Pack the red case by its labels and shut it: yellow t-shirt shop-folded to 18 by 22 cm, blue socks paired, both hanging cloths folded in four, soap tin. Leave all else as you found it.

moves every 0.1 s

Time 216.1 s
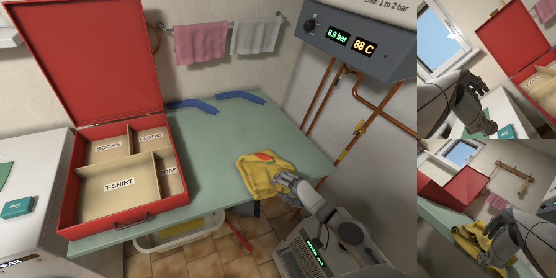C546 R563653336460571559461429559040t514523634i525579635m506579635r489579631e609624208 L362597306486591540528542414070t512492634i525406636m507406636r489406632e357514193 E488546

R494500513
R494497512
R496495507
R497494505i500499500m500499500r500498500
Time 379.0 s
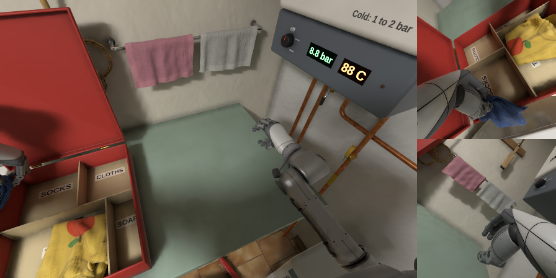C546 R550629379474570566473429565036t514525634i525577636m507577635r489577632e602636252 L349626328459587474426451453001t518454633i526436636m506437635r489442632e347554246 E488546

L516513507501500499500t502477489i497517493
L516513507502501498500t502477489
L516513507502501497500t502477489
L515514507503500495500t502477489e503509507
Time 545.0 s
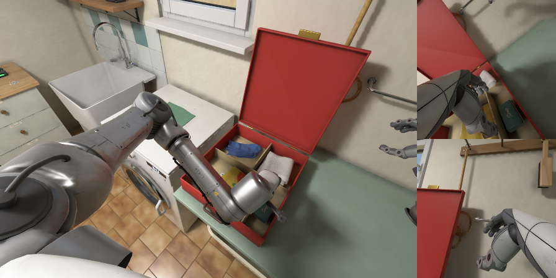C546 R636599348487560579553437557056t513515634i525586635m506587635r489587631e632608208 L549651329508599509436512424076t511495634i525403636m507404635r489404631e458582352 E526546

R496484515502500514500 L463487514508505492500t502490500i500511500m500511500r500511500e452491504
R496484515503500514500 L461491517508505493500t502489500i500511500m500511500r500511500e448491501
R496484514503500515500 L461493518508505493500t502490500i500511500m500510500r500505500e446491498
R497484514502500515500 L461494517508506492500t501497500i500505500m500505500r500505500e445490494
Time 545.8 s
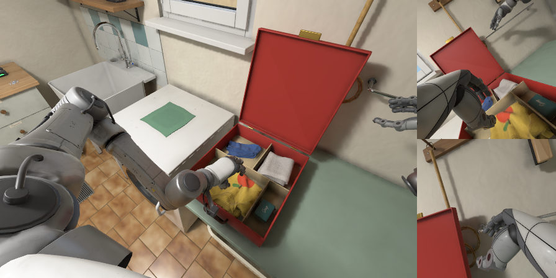C546 R634586362464543583575462553056t513515634i525586635m506587635r489587631e633606223 L522642340536588531434547441043t514480634i525421636m507421635r489420631e417576347 E526546

R497485515503500515500 L482491487508501487500t501496500i500503500
R498485514502500514500 L483490485508501487500t501496500
R498485514502500514500 L482489483509501487500t500498500i500502500m500501500e481510487
R496485514503500515500 L481488482509501486500t500492499i499505499m500503500e483509487
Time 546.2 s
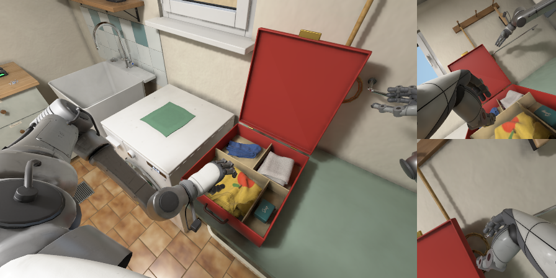C546 R633579369455530584582477553056t513515634i525586635m506587635r489587631e631605231 L515636334552575540445566449036t514476634i525424636m507424635r489423631e407580341 E526546

R496485514502500515500 L480488480508501486500t500501500i500500499m499500500e484508487
R497485514502501515500 L479488478508501486500t500500501i500498500m500499500e485509486
R496485514502501514500 L479488476509501487500t500502501e488511486
R496485514502500514500 L479489475509501487500e489511487
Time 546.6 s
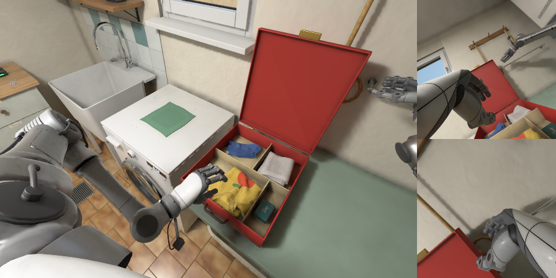C546 R631573376450517585585494552056t513515634i525586635m506587635r489587631e628606239 L507630325566558548459581459036t514475635i525423635m507423635r489423631e400584335 E526546

R497486513502500514500 L479489475508501487500e490510488
R497487512503500513500 L481489476507501488500e492510489
R498490510502501510500 L484490479506500490500e494509491
R498492507501500508500 L488493484505500493500
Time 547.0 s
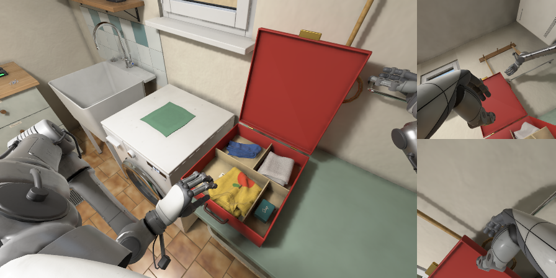C546 R630568381448505585585508552056t513515634i525586635m506587635r489587631e625605246 L500625317574542552473590467036t514475635i525423635m507423635r489423631e396588330 E526546

R499495503 L493497490503501496500
hold
hold
hold
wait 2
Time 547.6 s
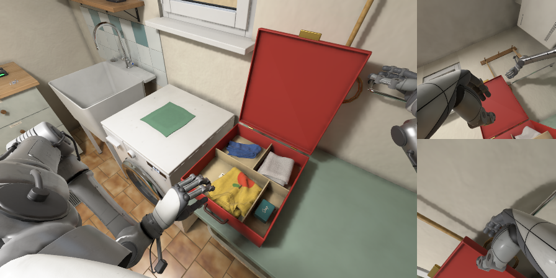C546 R630567382447504585585510552056t513515634i525586635m506587635r489587631e624605248 L499624315576539552475591468036t514475635i525423635m507423635r489423631e395589329 E526546

R500498497 L501499498
hold
hold
hold
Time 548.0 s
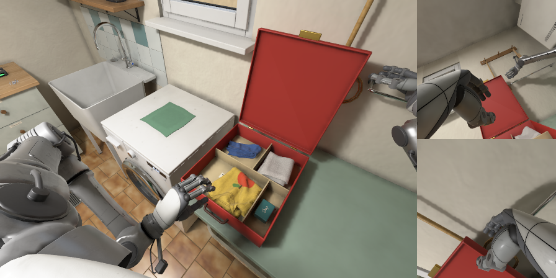C546 R630567381447504585585510552056t513515634i525586635m506587635r489587631e624605247 L499624315576539552475591468036t514475635i525423635m507423635r489423631e395589329 E526546

R496500506t500502500i500498500m500499500r500498500
R492500514t500504500
R489499518t501510499i500495500m500498500 L500500499
R489499518500501501500t500501500i500500501m500500501
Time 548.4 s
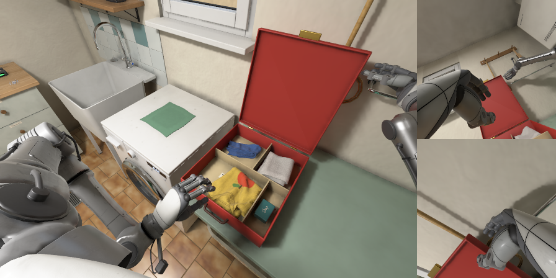C546 R627567388447504585585510552048t514521634i525583635m506586635r489586631e621605252 L499625315576539552475591468036t514475635i525423635m507423635r489423631e395589329 E526546

R490500517t500498500i500501500m500499500
R490500516i500502500e492495517
R491500514e493494515
R493499513e491495515
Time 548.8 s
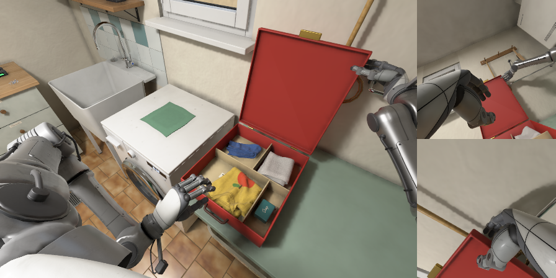C546 R623568395448503585585510552052t513517634i525585635m506585635r489586631e617603259 L499624315576539552475591468036t514475635i525423635m507423635r489423631e395590329 E526546

R494499511e491496514
R495499508e494497511
R497499503e496498506
Re498499503
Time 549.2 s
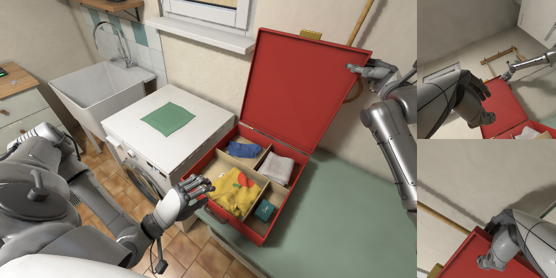C546 R621568398448504585585510552052t513517634i525585635m506585635r489586631e615603263 L499624315576539552475591468036t514475635i525423635m507423635r489423631e396590329 E526546

hold
Rt500502500i500498500m500499500r500498500
Rt501504500i500496500m500496500r500496500
Rt500505500i500497500m500499500r500496500
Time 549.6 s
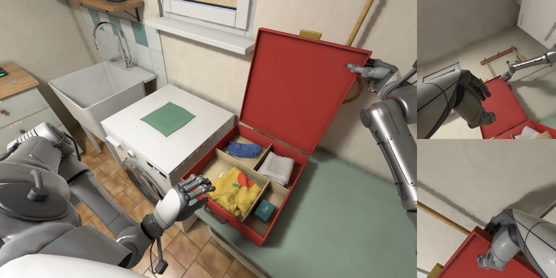C546 R621568398448504585585510552047t513519634i525582635m506583635r489583631e615602263 L499624315576539552475591468036t514475635i525423635m507423635r489423631e395589329 E526546

Rt500501500i500499500r500499500
Ri500499500m501500500r500499500
Rt500506499i500495499m500497500
Rt500501500i500499500m500499500r500498500
Rt500503500i500496500m500497500r500495500
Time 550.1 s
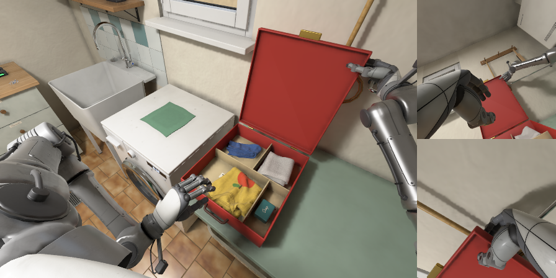C546 R621568398448504585585510552041t514524634i525579635m506581635r489581631e615603263 L499624315576539552475591468036t514475635i525423635m507423635r489423631e395589329 E526546

Rt500501500m500496500r500496500
Rt500502500
Rt500503500m500499500
Rt501510499i500495499m500499500
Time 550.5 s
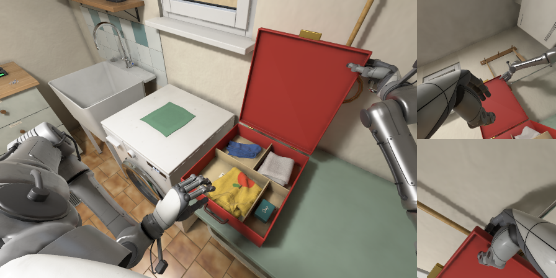C546 R621568398448504585585510552037t514525634i525577635m507578635r489577631e615603263 L499624315576539552475591468036t514475635i525423635m507423635r489423631e395589329 E526546

Rt500501500i500498500m500498500r500498500
Rt500502500i500497500m500496500r500496500
Rt500499501m500496501
Rt500502500i500499500m500501500
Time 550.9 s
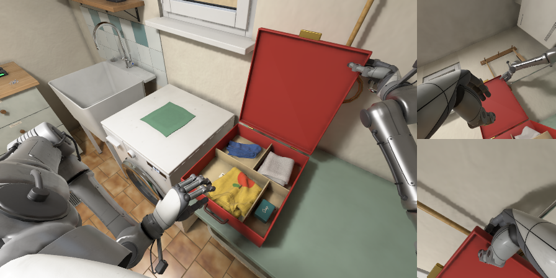C546 R621568398448504585585510552030t515528634i525573635m506575635r489574631e615603263 L499624315576539552475591468036t514475635i525423635m507423635r489423631e395589329 E526546

Rt501509498i499495499m500499499
Rt500501500i500501500m500499500
Rt500504499i500498500m500496500r500496500
Rt499496502i501501501m500500501r500498500
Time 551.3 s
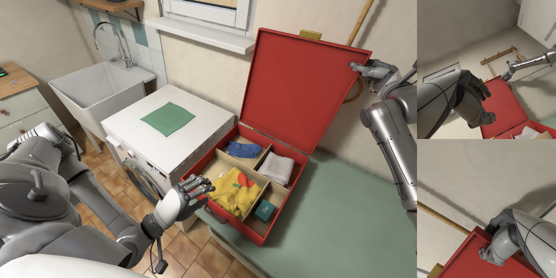C546 R621568398448504585585510552025t516532633i525572635m506573635r489573631e615603263 L499624315576539552475591468036t514475635i525423635m507423635r489423631e395589329 E526546

Rt500500501i500497501m500498500r500496500
Rt499498501i500501500r500498500
Rt501508498i499495499m500496499
Rt500501500i500498500m500499500
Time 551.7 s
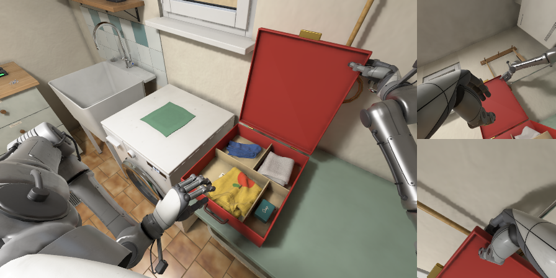C546 R621568398448504585585510552020t516534634i524569635m506571635r489569631e615603263 L499624315576539552475591468036t514475635i525423635m507423635r489423631e395589329 E526546

Rt500502500i500496500m500496500r500498500
Rt500501501i500496500m500496500r500496500
Rm500495500
Rt500502500i500498500m500499500
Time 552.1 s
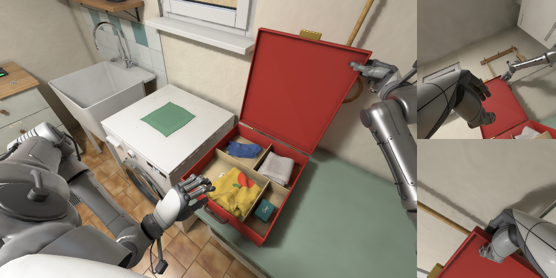C546 R621568398448504585585510552014t516536634i524565635m506566635r489565631e615603263 L499624315576539552475591468036t514475635i525423635m507423635r489423631e395589329 E526546

Rt501509497i500495498m500498499
Rt500501500i500501500m500500501
Rt500505499i500498500m500498500r500496500
Rt500508498i499496499m500497499
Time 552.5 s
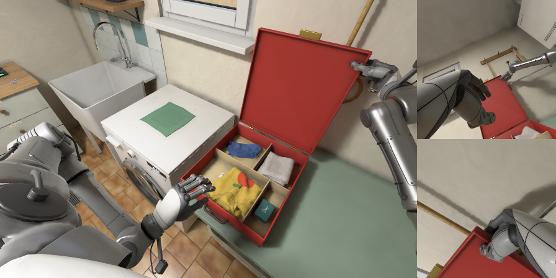C546 R621568398448504585585510552008t517540633i524563635m506565635r489564632e615602263 L499624315576539552475591468036t514475635i525423635m507423635r489423631e395589329 E526546

Rt501517494i499490497m500494498r500496500
Rt501516494i499491497m500495498r500496499
Rt501514495r500495498
Rt501514495i499491497
Rt501514495m500496499
Rt501514495
Rt501514495
Rt501515495
R498498495500499499500t501515495
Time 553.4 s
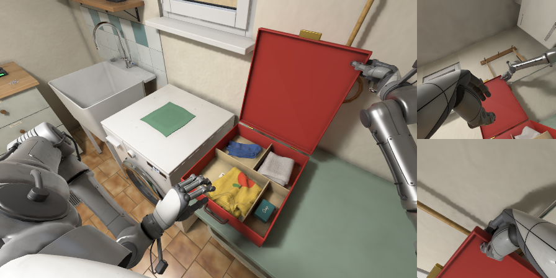C546 R621568398448504585585510552002t517543633i525561635m507562635r489562632e615603263 L499624315576539552475591468036t514475635i525423635m507423635r489423631e395589329 E526546

R495498491502499499500t501515494
R492497487503499498500t501514494
R489497483504498497500t501514494
R486498479506497496500t501514494
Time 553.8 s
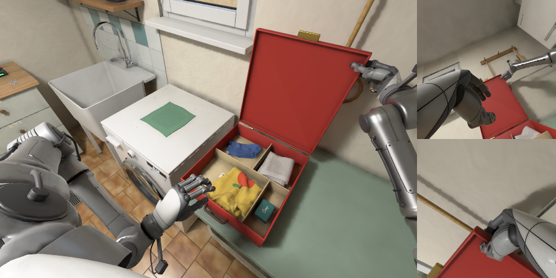C546 R618567394447502585585505553002t517543633i525561635m507562635r489562632e614606259 L499624315576539552475591468036t514475635i525423635m507423635r489423631e396589329 E526546

R484498476507497495500t501514495
R483499475506497495500t501514495
R483500475506496495500t501514495
R483501475507496495500t501514495
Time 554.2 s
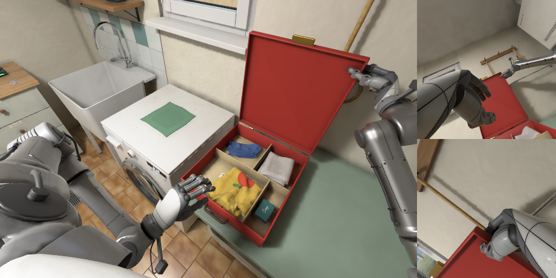C546 R610567384444499583582493556003t517543633i525561635m507562635r489562632e612614252 L499624315576539552475591468036t514475635i525423635m507423635r489423631e396589329 E526546

R483502475507496495500t501515495
R484503475507496495500t501514495
R484504475507496495500t501515495
R484505475506496495500t501515494
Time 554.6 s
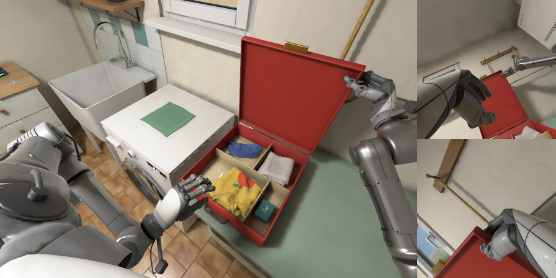C546 R602568375441495580579481558003t517543633i525561635m507562635r489562632e608622245 L499624315576539552475591468036t514475635i525423635m507423635r489423631e396589329 E526546

R484506476506496494500t501515494m499496498
R484508476506495494500t501515494
R484509476506495494500t501515495
R485510476506495494500t501515495r500496499
